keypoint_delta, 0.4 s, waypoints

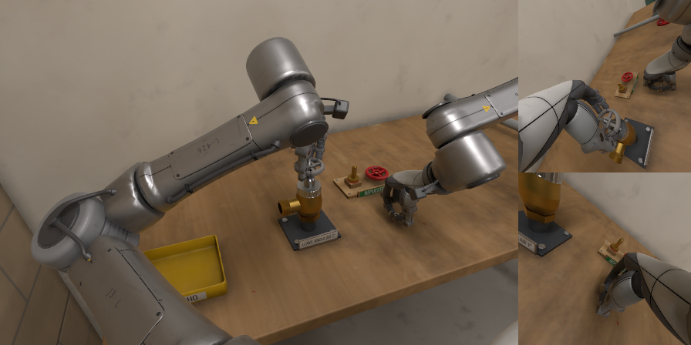R 272 496 532, 0 100 0, -29 0 96, 0, tips 18 41 122, 19 65 124, 7 49 68, -11 46 60. L 74 333 522, 0 100 0, -39 0 -92, 56, tips 13 -14 134, 26 -87 136, 7 -87 135, -11 -44 71. Base. Camera 510, -4 55 83, 100 7 0

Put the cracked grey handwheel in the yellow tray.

R500507500500500500500500499t500499500i500501500m500499501r500500500 L500500500509500517493500483t501488499i500506499m500506499r500500497 B500500500
